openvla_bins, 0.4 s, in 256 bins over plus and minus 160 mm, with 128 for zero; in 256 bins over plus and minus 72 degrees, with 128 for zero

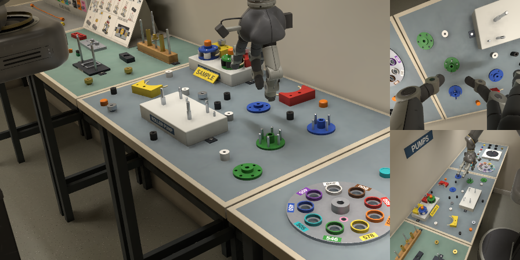R 153 -100 1225, 9 90 43, -22 -41 89, 46, tips 0 -36 176, 30 124 157, 0 33 178, -30 124 157. Base. Camera 602, -10 -89 -44

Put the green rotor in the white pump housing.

140 179 140 128 127 127 76 128 128 128 128 128 128 128 128 128 128 128 128 128 128 128
